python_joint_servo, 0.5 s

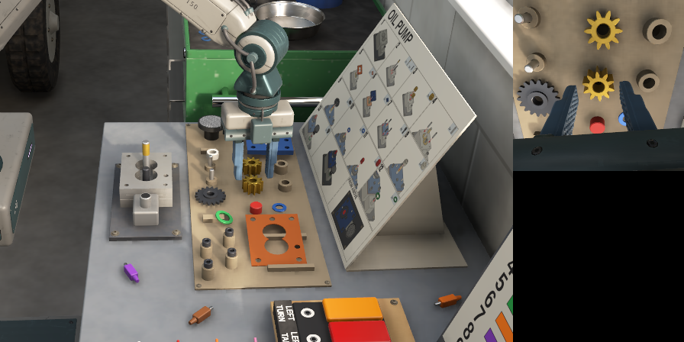R joints 6 33 -16 89 10 60 -121, 588 -168 40, 0 0 -100, 100 10 0, 42. Torso joints 421. Base. Camera 431 -1311 766, 12 84 -53, 99 -11 5
arm.servo_j([0.108, 0.576, -0.286, 1.545, 0.176, 1.048, -2.109])
arm.gripper.move(0.042)
torso.move(0.421)
base.move(0.000, 0.000, 0.000)

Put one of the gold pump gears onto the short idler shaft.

arm.servo_j([0.111, 0.590, -0.281, 1.558, 0.180, 1.019, -2.110])
